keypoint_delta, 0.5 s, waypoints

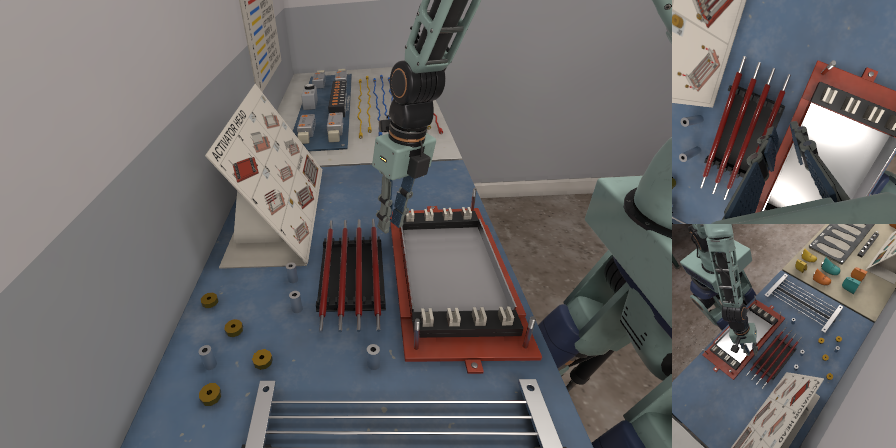R 74 477 683, -14 99 7, 82 7 57, 24. Base. Camera 564, -5 57 82, 100 8 0

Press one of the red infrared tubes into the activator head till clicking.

R461500462523504510529500472 B500500500
